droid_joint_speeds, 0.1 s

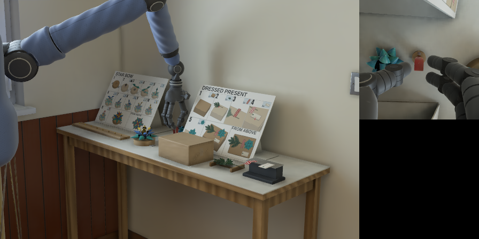R joints 19 120 -56 103 -51 21 -32, 342 -902 75, 0 0 -100, -54 84 0, 24, tips 0 -24 176, 15 22 178, -15 23 178. Torso joints 611. Base. Camera -2056 -442 645, 96 -19 -22, -19 -98 1

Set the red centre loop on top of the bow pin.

[-0.01, -0.04, -0.02, -0.01, 0.02, -0.03, 0.00, 0.84, 0.000, 0.000, 0.000, 0.000, 0.000, 0.000, 0.000, 0.000, 0.000, 0.000, 0.000, 0.000, 0.00]
